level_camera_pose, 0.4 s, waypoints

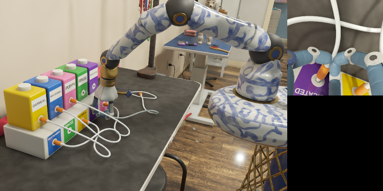R -128 550 1005, -9 100 2, -38 -2 -92, 0, tips 0 -14 132, 6 2 134, -4 2 134. Base. Camera 582, 3 40 92, 100 -7 0
R468637501491600502462498408000t500500500i500500500m500500500 B500500500

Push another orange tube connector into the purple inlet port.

R467637501491600502462498408028t500522481i470484463m530483461
